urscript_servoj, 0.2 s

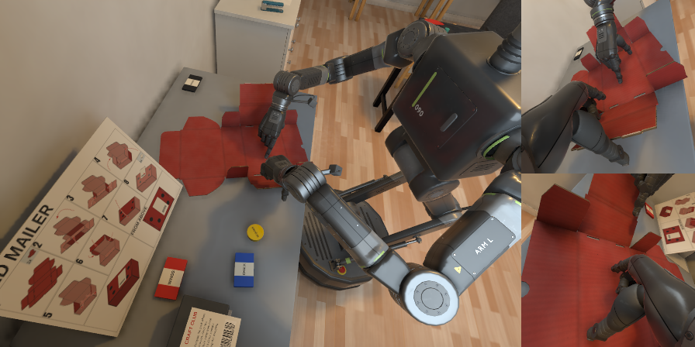R joints 19 42 -23 110 62 -71 -28, 417 -198 772, 0 -1 -100, 53 85 -1, 74, tips 15 -13 122, 15 108 123, 6 44 74, -10 40 66, -21 39 59. L joints 62 30 -66 97 80 -60 -25, 457 4 849, 1 -9 -100, -17 98 -9, 71, tips 15 12 123, 15 -104 124, 6 -44 74, -10 -41 64, -22 -40 58. Torso joints 267. Base. Camera 651 392 1503, -19 -53 -83, -98 19 10
servoj([0.3351, 0.7283, -0.4090, 1.9142, 1.0821, -1.2336, -0.4807]) # right
rq_move(58) # right
set_thumb([0.015, -0.013, 0.122]) # right
set_index([0.015, 0.108, 0.123]) # right
set_middle([0.006, 0.044, 0.074]) # right
set_ring([-0.010, 0.040, 0.066]) # right
set_little([-0.021, 0.039, 0.059]) # right
servoj([1.0734, 0.5301, -1.1557, 1.6877, 1.3989, -1.0412, -0.4374]) # left
rq_move(67) # left
set_thumb([0.015, 0.012, 0.123]) # left
set_index([0.015, -0.104, 0.124]) # left
set_middle([0.006, -0.044, 0.074]) # left
set_ring([-0.010, -0.041, 0.064]) # left
set_little([-0.022, -0.040, 0.058]) # left
set_torso([0.267])
set_base([0.000, 0.000, 0.0000])

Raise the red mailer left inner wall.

servoj([0.3137, 0.7255, -0.4082, 1.8961, 1.0877, -1.2068, -0.5088]) # right
rq_move(98) # right
set_thumb([0.015, -0.007, 0.123]) # right
set_index([0.016, 0.107, 0.123]) # right
set_little([-0.021, 0.040, 0.058]) # right
servoj([1.0748, 0.5284, -1.1558, 1.6855, 1.3995, -1.0424, -0.4378]) # left
rq_move(66) # left
set_index([0.015, -0.105, 0.124]) # left
set_ring([-0.010, -0.040, 0.066]) # left
set_little([-0.021, -0.039, 0.060]) # left
set_base([0.000, 0.000, 0.0003])
